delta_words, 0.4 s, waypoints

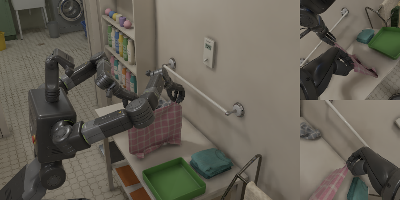R 106 834 1418, 5 100 5, 74 -7 67, 0, tips 14 47 121, 22 57 125, 4 57 125, -12 52 122, -28 54 109. L -105 835 1305, 10 99 0, -99 10 -11, 0, tips 16 -45 121, 20 -58 126, 5 -54 124, -13 -50 122, -28 -52 109. Base. Camera 1841, -1 50 86, 100 2 0

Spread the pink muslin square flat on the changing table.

R right 32 up 44 near 58 tipaway 1 ccw 1 tipright 1t505519490i498483493m501492496r500500500l500501500 L right 27 up 44 near 55 cw 7 tipright 2t503479490i500519492m500507497r500500500l500500500 B500500500
